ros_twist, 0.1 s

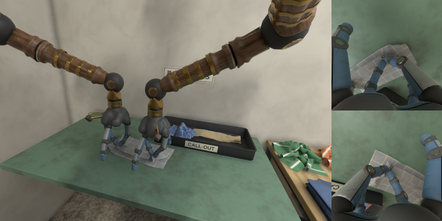R 531 -14 51, 1 0 -100, 36 93 0, 0, tips 0 -8 179, 115 0 177, 0 11 180, -115 0 177. L 551 174 52, 0 0 -100, -4 100 0, 0, tips 0 6 179, 116 0 177, 0 -14 180, -115 0 177. Base. Camera -42 -196 485, 90 22 -36, 26 -96 6

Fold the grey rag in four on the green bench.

right_twist: {linear: {x: -0.017, y: 0.007, z: -0.047}, angular: {x: 0.00, y: 0.00, z: 0.43}}
right_gripper: {position: 0.000}
right_thumb: {thumb_x: 0.000, thumb_y: 0.000, thumb_z: 0.000}
right_index: {index_x: 0.000, index_y: 0.000, index_z: 0.000}
right_middle: {middle_x: 0.000, middle_y: 0.000, middle_z: 0.000}
right_ring: {ring_x: 0.000, ring_y: 0.000, ring_z: 0.000}
left_twist: {linear: {x: -0.020, y: 0.004, z: -0.039}, angular: {x: 0.00, y: 0.01, z: -0.24}}
left_gripper: {position: 0.000}
left_thumb: {thumb_x: 0.000, thumb_y: 0.000, thumb_z: 0.000}
left_index: {index_x: 0.000, index_y: 0.000, index_z: 0.000}
left_middle: {middle_x: 0.000, middle_y: 0.000, middle_z: 0.000}
left_ring: {ring_x: 0.000, ring_y: 0.000, ring_z: 0.000}
cmd_vel: {linear: {x: 0.000, y: 0.000}, angular: {z: 0.00}}
